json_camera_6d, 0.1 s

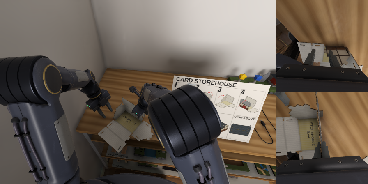R 4 119 707, -22 52 83, 62 -58 53, 2. L -167 112 692, 29 76 58, 61 -62 49, 40. Base. Camera 653, 0 -69 -72
{"right": {"position": [0.004, 0.119, 0.707], "rotation": [-0.757, -0.624, 0.195, 0.617, -0.583, 0.529], "gripper": 0.002}, "left": {"position": [-0.167, 0.112, 0.692], "rotation": [-0.734, -0.212, 0.645, 0.612, -0.618, 0.494], "gripper": 0.040}, "base": [0.000, 0.000, 0.000]}

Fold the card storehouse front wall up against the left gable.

{"right": {"position": [0.003, 0.121, 0.708], "rotation": [-0.758, -0.622, 0.195, 0.615, -0.584, 0.529], "gripper": 0.000}, "left": {"position": [-0.174, 0.159, 0.671], "rotation": [-0.762, -0.322, 0.562, 0.606, -0.661, 0.442], "gripper": 0.079}, "base": [0.000, 0.000, 0.000]}
